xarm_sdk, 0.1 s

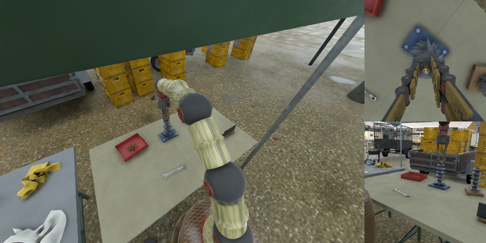R 741 125 210, 0 0 -100, 86 -50 0, 22. Base. Camera 59 173 859, 68 -18 -71, -25 -97 0
arm.set_servo_cartesian([741.4, 125.4, 210.0, -180.0, -0.3, 59.7])
arm.set_gripper_position(144)
base.move(0.0, 0.0, 0.0)

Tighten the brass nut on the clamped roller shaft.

arm.set_servo_cartesian([740.6, 124.9, 221.9, -179.8, -0.6, 59.7])
arm.set_gripper_position(325)
base.move(0.0, -0.1, 0.0)
